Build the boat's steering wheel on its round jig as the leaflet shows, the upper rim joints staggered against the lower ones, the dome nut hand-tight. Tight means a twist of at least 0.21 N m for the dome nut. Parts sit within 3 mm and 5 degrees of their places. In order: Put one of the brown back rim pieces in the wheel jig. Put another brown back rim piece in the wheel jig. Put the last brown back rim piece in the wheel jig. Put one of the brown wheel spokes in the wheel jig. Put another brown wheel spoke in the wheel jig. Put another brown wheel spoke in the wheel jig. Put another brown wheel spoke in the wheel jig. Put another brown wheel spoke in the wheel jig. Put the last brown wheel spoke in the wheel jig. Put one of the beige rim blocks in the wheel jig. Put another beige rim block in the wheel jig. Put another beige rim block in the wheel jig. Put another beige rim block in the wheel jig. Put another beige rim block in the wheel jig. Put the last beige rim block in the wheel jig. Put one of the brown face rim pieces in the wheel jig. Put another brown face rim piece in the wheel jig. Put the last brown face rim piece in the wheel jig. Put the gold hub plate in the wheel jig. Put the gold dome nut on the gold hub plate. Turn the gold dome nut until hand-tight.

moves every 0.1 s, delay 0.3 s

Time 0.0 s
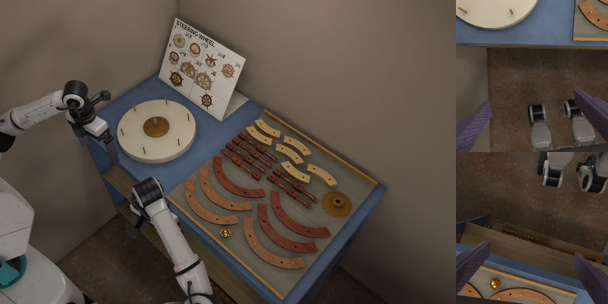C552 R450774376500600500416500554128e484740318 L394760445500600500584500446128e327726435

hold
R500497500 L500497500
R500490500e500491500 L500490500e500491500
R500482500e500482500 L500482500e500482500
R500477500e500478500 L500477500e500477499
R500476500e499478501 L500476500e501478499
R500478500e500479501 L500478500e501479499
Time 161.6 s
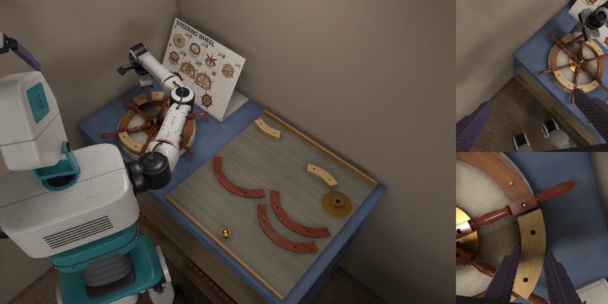C552 R411811561497600509470490595036e457748494 L341700474512593535597481516128e296684404

R501505499
R501505499
R501506499
R501506499
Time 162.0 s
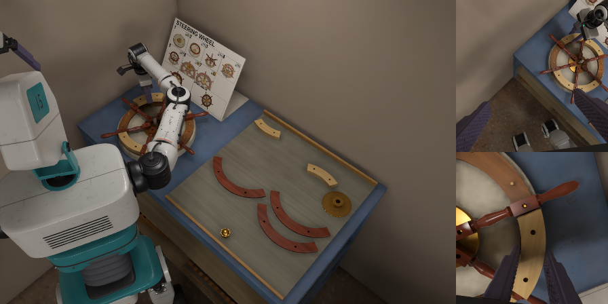C552 R411813561499600508470492595036e455748494 L341700474512593535597481516128e296684404

R501505499
R500505499
R500505500
R500505500
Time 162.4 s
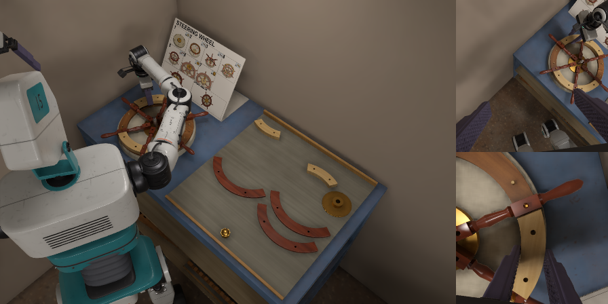C552 R411815560499600508470492595036e456749494 L341700474512593535597481516128e296684404

hold
hold
R500502500500500500514
R500502500500500500510
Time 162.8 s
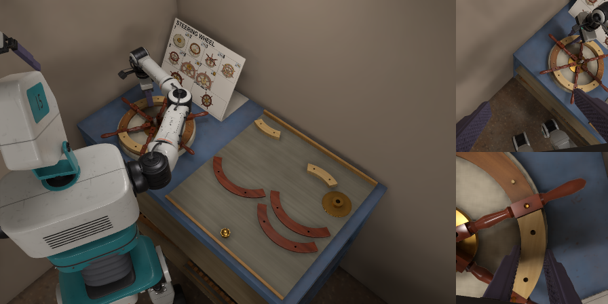C552 R411817560499600508470492595036e456750494 L341700474512593535597481516128e296684404

hold
hold
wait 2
R500499500
R500495500
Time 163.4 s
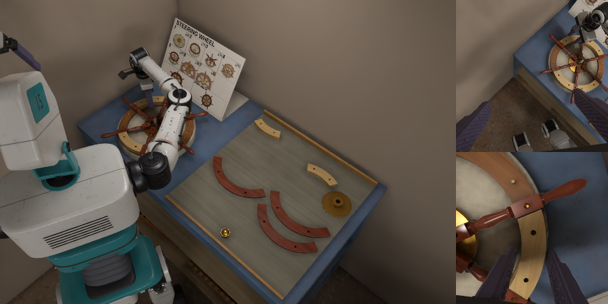C552 R411817560499600508470492595046e456750494 L341700474512593535597481516128e296684404

R500490500
R503480499500501500500
R507470498
R516468496500502499500
R526473493500504498500
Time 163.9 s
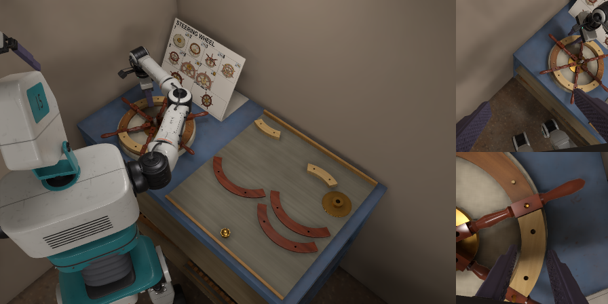C552 R412814560499600508470492595046e457748494 L341700474512593535597481516128e296684404

R538484490499506498500
R549493487499508497500
R557498483499509497500
R561500481499509497500
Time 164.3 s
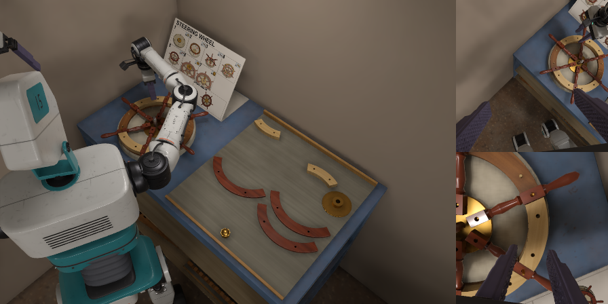C552 R420802558501600509474492596046e466744492 L341700474513593535597481516128e296684404

R562500480499510497500
R562500478499510496500
R562500477499509496500
R562500477499510496500
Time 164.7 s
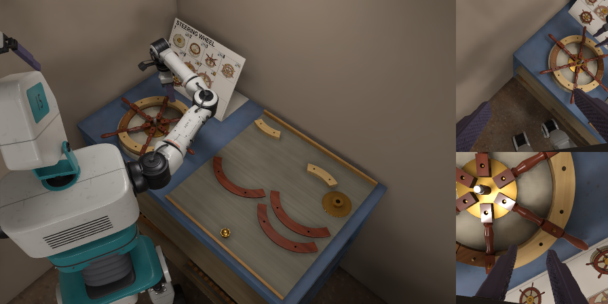C552 R446801551506600508487493599046e486744483 L341700474513593535597481516128e296684404

R562500476499510496500
R561500475498509496500
R560500474498509497500
R560500473498510497500
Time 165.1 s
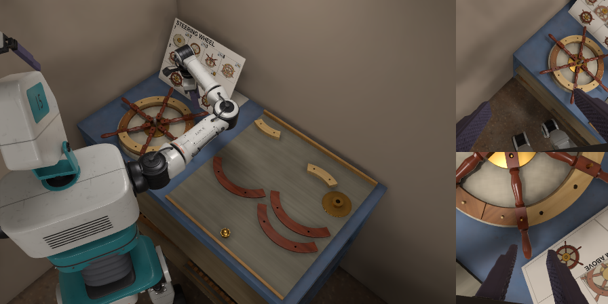C552 R473801540513599506502494600046e502744469 L341700474513593535597481516128e296684404

R560499472498510496500
R559499471499510496500
R558500470499510496500
R558500469498509497500
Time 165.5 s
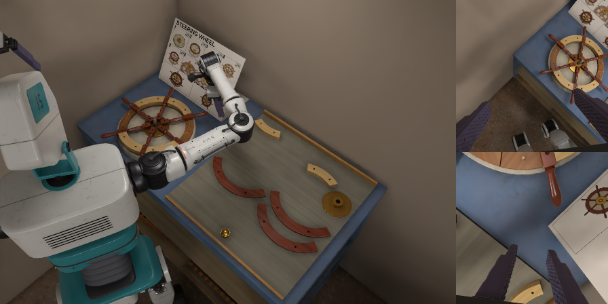C552 R500801529518598501516496599046e512743455 L341700474513593535597481516128e296684404

R558500468498510497500e511500474
R557500467498510496500e509501475
R556499467498510496500e508502478
R556499466498510497500
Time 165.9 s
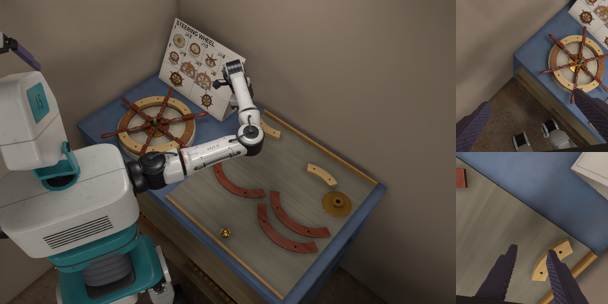C552 R525800515522597496530497595046e518742442 L341700474513593535597481516128e297684404

R556500464497510497500
R555500463497510497500
R554501463498510497500
R554503462498510496500
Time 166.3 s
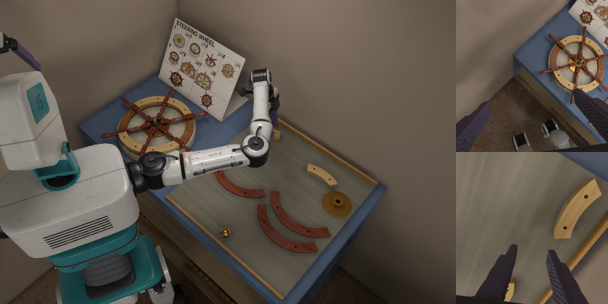C552 R550800500525596490545498590046e520742433 L341700474512593535597481516128e296684404

R551509463497509496500e501502497
R547515465497509497500
R540520470498508497500
R532522476498506497500
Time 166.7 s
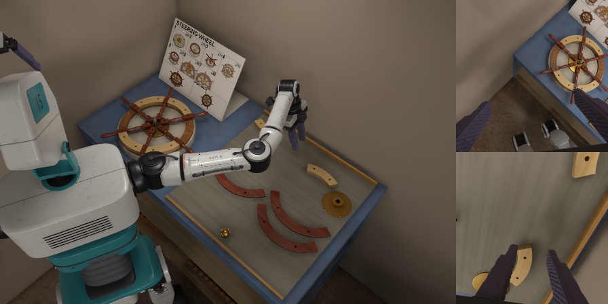C552 R574802483527594482558499582046e521741429 L341700474512593535597481516128e296684404

R522518484499504498500
R513511491500502499500
R506505496500501499500
hold
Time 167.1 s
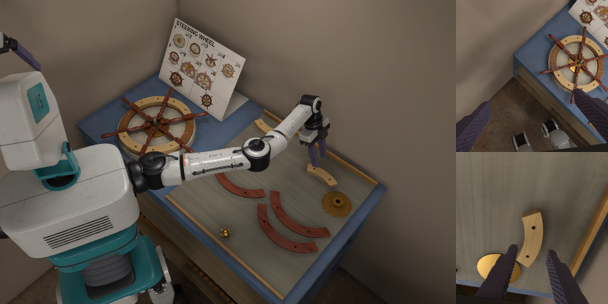C552 R590810471527593475566500575046e520742433 L341700474512593535597481516128e296684404

hold
hold
R500503500
R500508499
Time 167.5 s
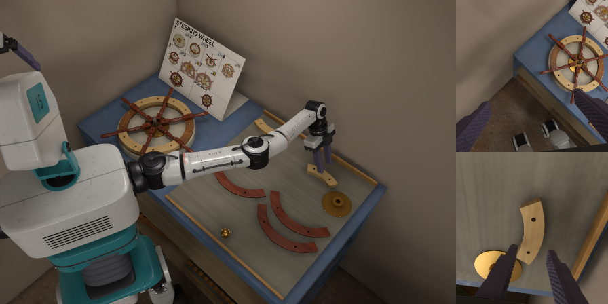C552 R593812469528593475567500574046e520743434 L341700474512593535597481516128e296684404

R499514500
R500519501
R500521501
R500521500
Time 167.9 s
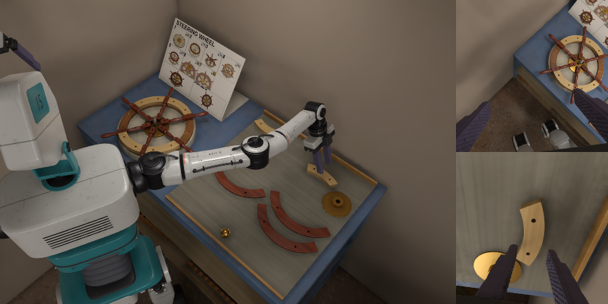C552 R593815469528593475568500574046e520743434 L341700474512593535597481516128e297684404

R500516500
R500509500
hold
R500501500
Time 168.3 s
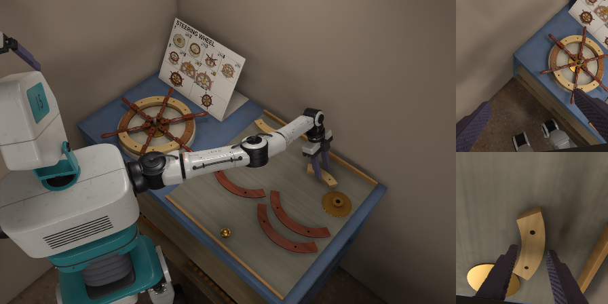C552 R592824469528593475567500574046e519745437 L341700474512593535597481516128e297684404

R500500500500500500460
R500500500500500500460
R500500499500500500460
R500500499500500500460
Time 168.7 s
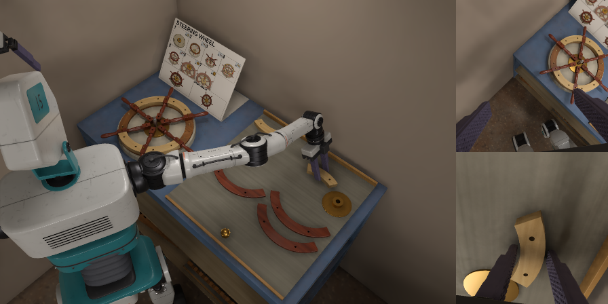C552 R593825469528593475567500574046e519745437 L341700474512593535597481516128e297684404

R500500500500500500490
R500500500500500500490
R500500500500500500490
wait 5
R500495500
R499489500
R496479501500501501500e501499493
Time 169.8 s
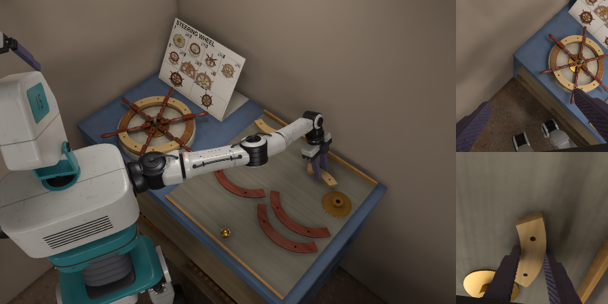C552 R593825469528593475567500574035e519745437 L341700474512593535597481516128e297684404

R492469503500502501500
R483462506499504500500
R474460509499506499500
R463465513499509500500
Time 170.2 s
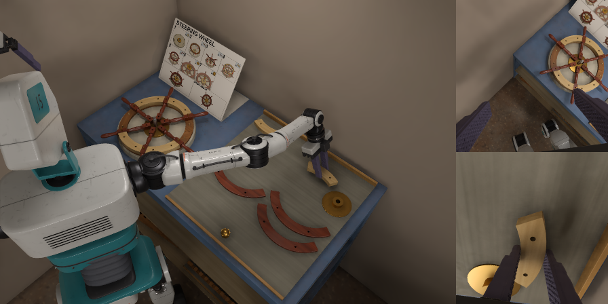C552 R591818470527593475568500573035e520744434 L341700474512593535597481516128e296684404

R454473516499511500500
R446484520499513500500e499502501
R441493521500514501500e499505507
R438498522500514501500e498501511
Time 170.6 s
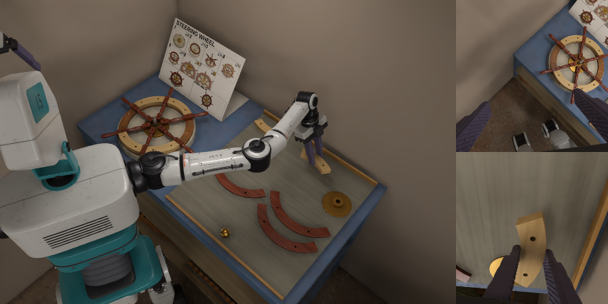C552 R578802474525593472575500566035e521740430 L341700474512593535597481516128e296684404

R438500521499514501500e496496515
R437501522499513501500e496499518
R437501522500513501500
R437501522500514501500
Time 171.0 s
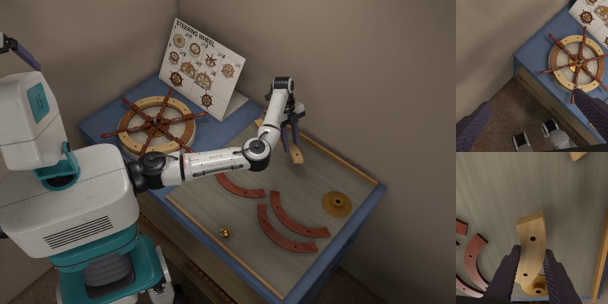C552 R553799483520593468587499549035e520741434 L341700474512593535597481516128e296684404

R441501520499513501500
R457501515499509501500
R474500509500506501500
R483500505501504501500e497496506 Le500500499
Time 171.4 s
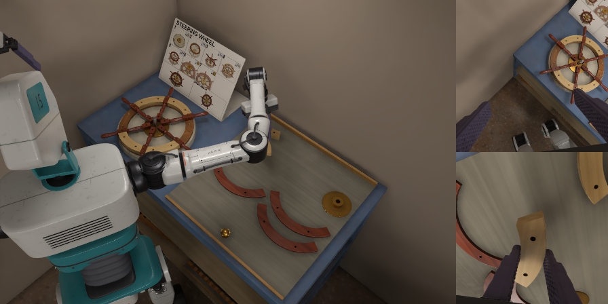C552 R527799493513593464595499531035e517742443 L341700474512593535597481516128e296684404

R484500505500503501500e497497506
R484501505500503500500e496499508
R485500506500503500500e497500507
R485500506500503500500e496501507
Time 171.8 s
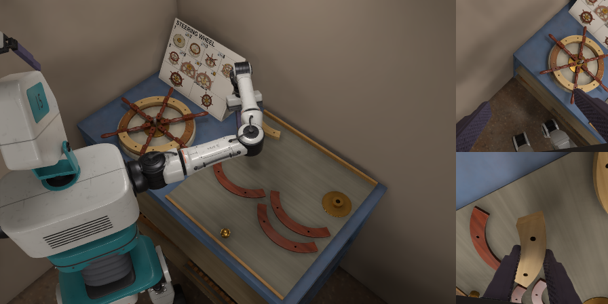C552 R516799496509593463597500523035e516741447 L341700474512593535597481516128e296684404

R485500505500503501500e496503507
R488500504500503500500e498504505
R491500504500502500500e498503505
R492500503500502500500e499502503
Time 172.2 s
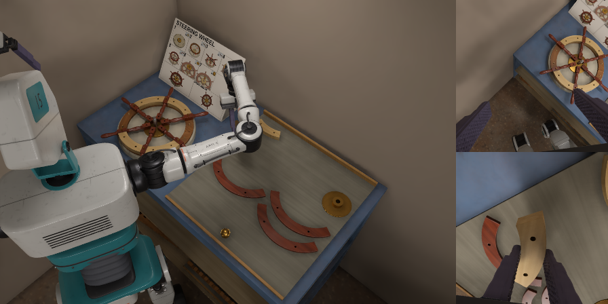C552 R509799499507593463598500519035e514742450 L341700474512593535597481516128e296683404

R494500501500502500500e500501501
R494499501500502500500e500501501
R492499503e499502502
R490500504499501500500e496473505 Le499500500
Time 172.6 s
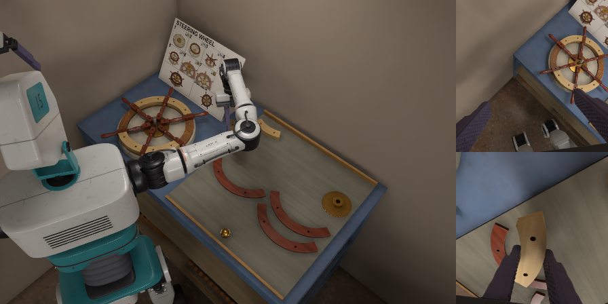C552 R505799500506593463599500515035e514742452 L341700474512593535597481516128e296684404

R491500504499501500500e495467505 Le500500500
R491498505500503500500e494460505 Le500500500
R492496504501504499500e494455504 Le500500500
R493494504501505498500e494452502 Le500500500
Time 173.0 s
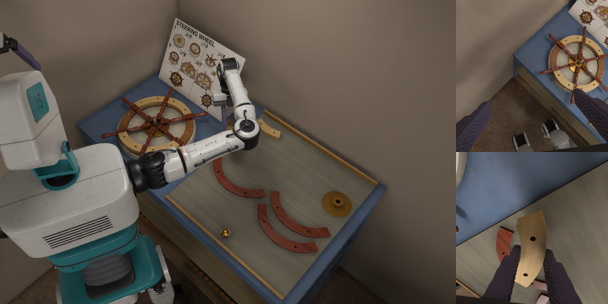C552 R501800501505592462599501514035e513742454 L341700474512593535597481516128e296683404

R494493503502506498500e494451501 Le500500500
R495494502e494453499 Le500500500
R495496501503505499500e494457498 Le500500500
R493499501502503500500e503512498
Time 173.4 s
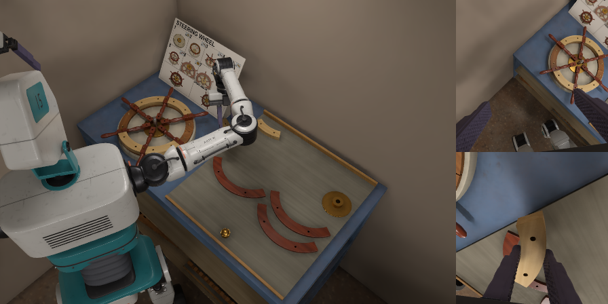C552 R497801503504592461599501513035e511738457 L341700474512593535597481516128e296683404

R478501506502505501500e499517506
R457500515501510501500e464426523 Le501501500
R442501521500512500500e475471530
R438499524502516500500e477493528
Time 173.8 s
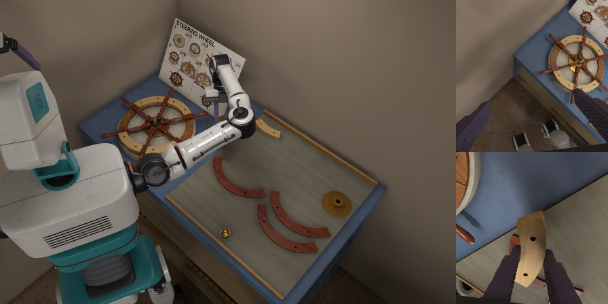C552 R493799505503593462600500507035e510738458 L341700474512593535597481516128e297684404

R447507519501512501500e482520525
R460514515500509501500e486532519
R470518512500507501500
R479520508501505500500
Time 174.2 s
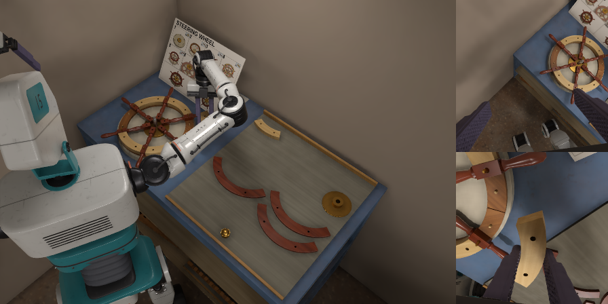C552 R469800513497592462600499490035e500735471 L341700474512593535597481516128e296684404

R488516505501503500500
R496511502
R500506501
hold
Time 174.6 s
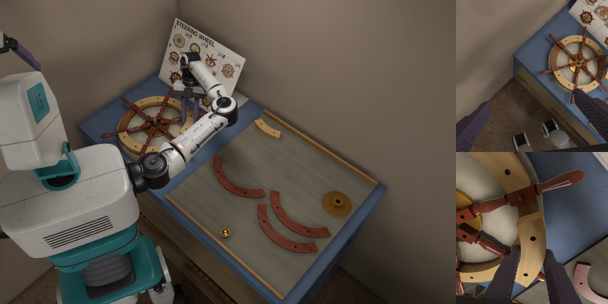C552 R458808518493592462598499481035e495741476 L341700474512593535597481516128e297684404

hold
hold
R500501500
R500503500
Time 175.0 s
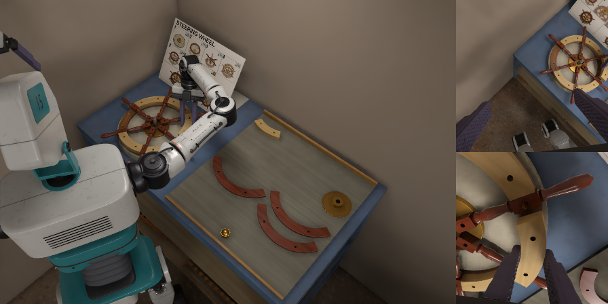C552 R457810518493592463598500481035e495742476 L341700474512593535597481516128e297684404

R500505500
R500505500
R499505500
R498505501
R498505501
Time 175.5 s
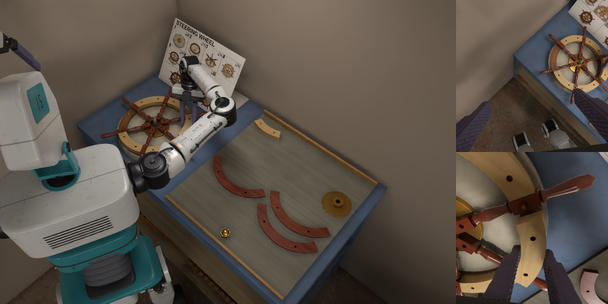C552 R457812518493592462598500481035e495742476 L341700474512593535597481516128e297684404

R499505500
R499505500
R499505500
R500505500
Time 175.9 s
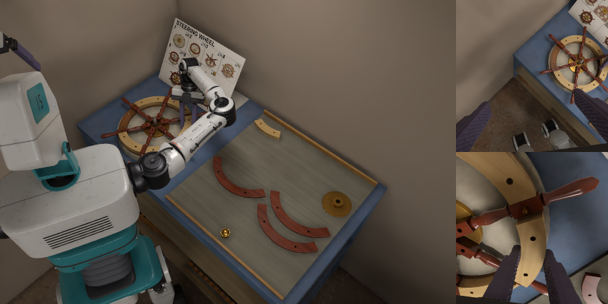C552 R457814518493592462598500481035e494743477 L341700474512593535597481516128e297684404

R500505500
R500503500
R500501500
hold
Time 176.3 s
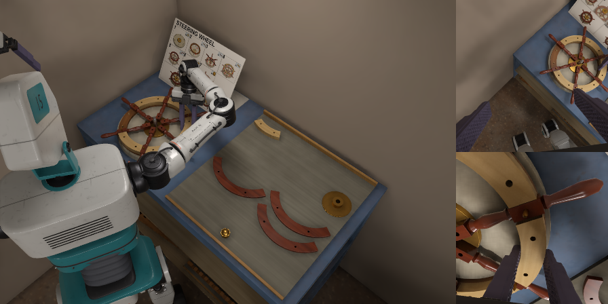C552 R456816518493592462598500481035e494744477 L341700474512593535597481516128e297684404

hold
R500500500500501500515
R500500500500501500510
hold
hold
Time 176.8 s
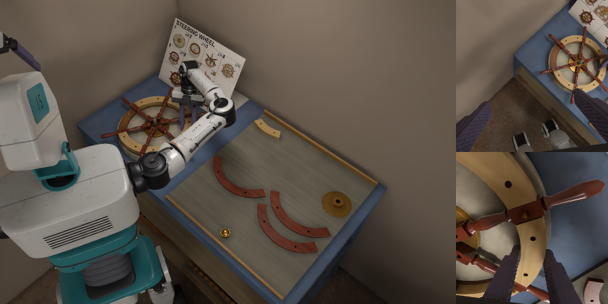C552 R456817518493593463598500480035e494744477 L341700474512593535597481516128e297684404

hold
hold
R500499500
R500494500
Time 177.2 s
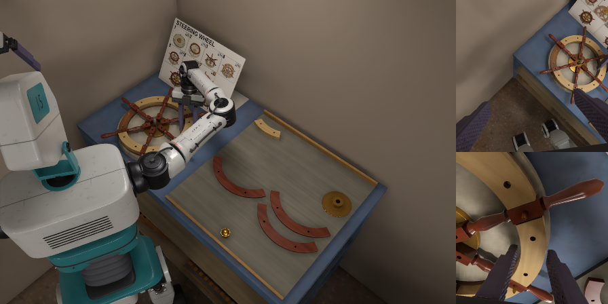C552 R456817518492592463598500480045e494744477 L341700474512593535597481516128e297684404

R501486500500499500500
R504476500
R509470500501498500500
R519470501502495500500
R530476502503491499500
